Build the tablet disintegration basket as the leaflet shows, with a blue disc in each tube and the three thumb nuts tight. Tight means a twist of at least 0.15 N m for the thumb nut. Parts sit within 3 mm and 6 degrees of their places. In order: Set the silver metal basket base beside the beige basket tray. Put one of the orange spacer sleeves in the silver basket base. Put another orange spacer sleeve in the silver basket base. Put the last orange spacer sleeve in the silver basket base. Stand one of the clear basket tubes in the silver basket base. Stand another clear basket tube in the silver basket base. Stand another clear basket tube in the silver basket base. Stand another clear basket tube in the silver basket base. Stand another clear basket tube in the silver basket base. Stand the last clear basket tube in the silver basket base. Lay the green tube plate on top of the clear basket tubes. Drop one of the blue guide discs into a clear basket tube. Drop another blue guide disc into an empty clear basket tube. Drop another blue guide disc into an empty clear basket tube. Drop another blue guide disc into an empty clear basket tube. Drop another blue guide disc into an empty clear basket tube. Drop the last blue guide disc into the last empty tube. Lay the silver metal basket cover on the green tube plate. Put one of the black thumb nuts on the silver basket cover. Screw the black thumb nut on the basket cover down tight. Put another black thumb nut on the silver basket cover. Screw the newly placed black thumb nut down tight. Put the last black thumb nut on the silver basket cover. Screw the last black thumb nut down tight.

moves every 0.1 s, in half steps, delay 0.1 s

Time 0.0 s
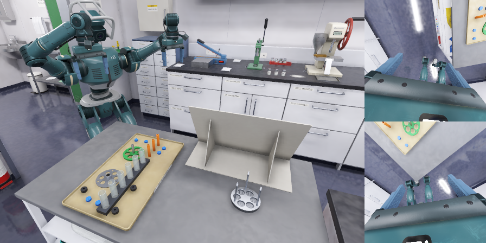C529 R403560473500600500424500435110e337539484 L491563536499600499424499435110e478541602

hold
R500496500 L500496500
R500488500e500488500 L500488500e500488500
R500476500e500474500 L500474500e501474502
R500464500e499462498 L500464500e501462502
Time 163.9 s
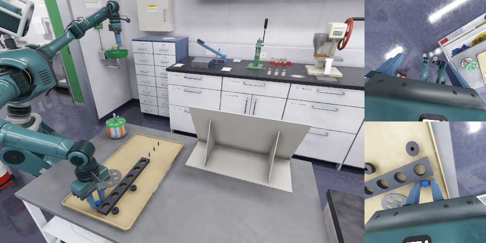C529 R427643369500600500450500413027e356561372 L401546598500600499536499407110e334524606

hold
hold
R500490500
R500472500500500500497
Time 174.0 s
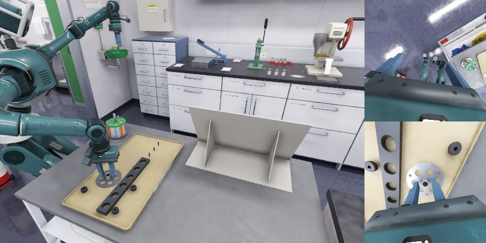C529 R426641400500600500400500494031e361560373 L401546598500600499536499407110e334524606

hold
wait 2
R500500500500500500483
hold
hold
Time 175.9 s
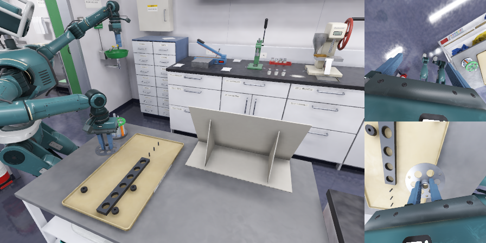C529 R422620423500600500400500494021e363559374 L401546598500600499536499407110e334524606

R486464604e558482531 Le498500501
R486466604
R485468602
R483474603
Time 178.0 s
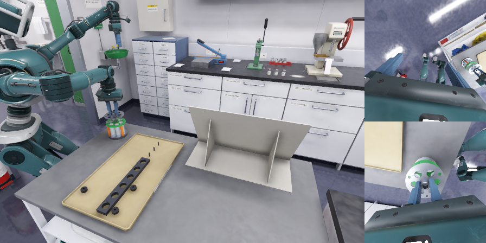C529 R413614482500600499400500495021e400551408 L401546598500600499536499407110e334524606

R500522500
R500518500
R500516500
R500516500
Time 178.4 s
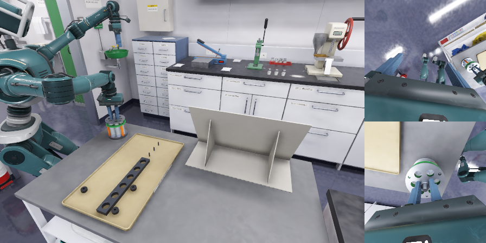C529 R413620482500600499400500495021e400553409 L401546598500600499536499407110e334524606

R500514500
R500508500
hold
R500502500
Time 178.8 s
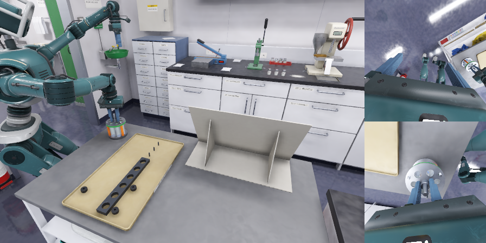C529 R413623482500600500400500495021e400554409 L401546598500600499536499407110e334524606

hold
R500502500500500500515 L499502498500498500460
R500502500500500500510 L498506483498490505460
R500498500 L494512462496480509460e505492493
R500482500 L491524433492468515460e507486487
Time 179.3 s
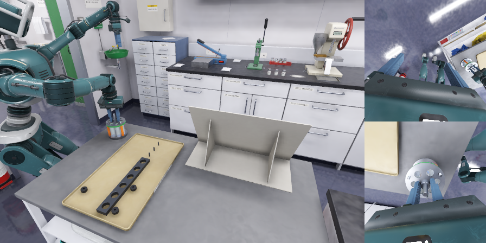C529 R413623482500600500400500495031e400554409 L400547596498600498541499409095e335524605

R501462497 L486534411488456520460e503478483
R501444484500498500500 L485546400484450522460e503478483
R498436465500496500500 L485552395483450520460e503494492
R496458430500488500500 L484558394480452517460e505512502
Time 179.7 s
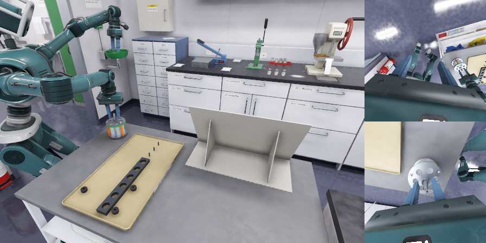C529 R413614479500600500400500494031e397550404 L397555577486598487568499427059e336520602

R495488402498480501500 L486562393479452515460
R495506388498474501500 L488566396478452514460
R494510386500468500500 L488568398479454511464
R494512386500464500500 L489570400478456509500
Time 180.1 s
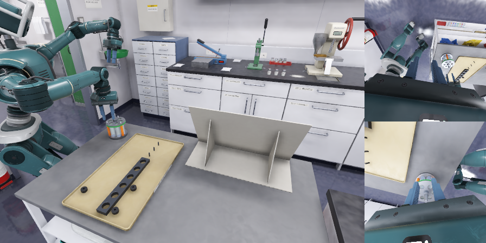C529 R413611462500600500402500482031e387553391 L395567557483594470587500451027e337524604

R494514386498464501500 L492572401477456507500
R495516388498462501500 L494574404476456506500
R494516391500460500500 L495576406476456501500
R495518393500460500500 L496576408475456499500
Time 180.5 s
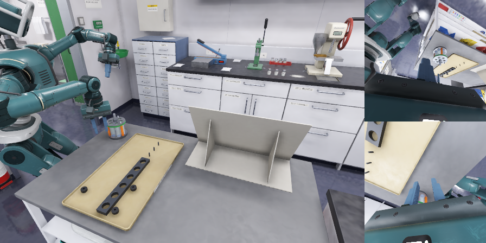C529 R411614437500600500410500456031e367558376 L393582536490586451598500481000e338531606

R494520391498460501500 L497578410475454499500
R494522391498460501500e425518480 L501580414476454497500e518516491
R495522393499462498500e430520486 L503580418477454494500e527490470
R495522406499468498500e445514490 L503570431478458491500e534466449
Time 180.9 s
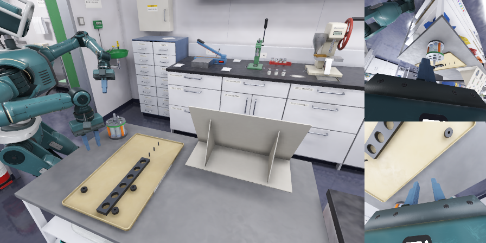C529 R410618414500600500427500432031e349561370 L393599517509577437599500515000e341537606

R495520420498474501500e461504495 L502560443480462492500
R497520428498478501500e470506498 L503554449480466492500
R496526430500482500500 L507554452481464489500e555438344
R497534432500482500500 L511558456482458487500e555490357
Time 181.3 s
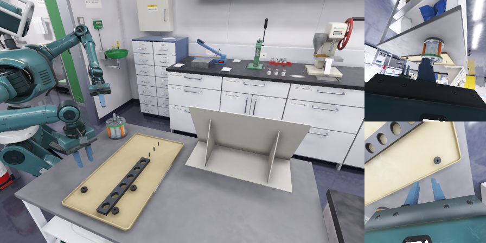C529 R409623394500600500443500417031e338564368 L393614501534564431589501545000e354523580

R496538439498484501500 L517562462482454482500e554550398
R499538462497490499500 L519562466481450480500e552600444
R499536485499494498500 L518556473483452480500e543628483
R500520496 L511542483487462484500e527614500
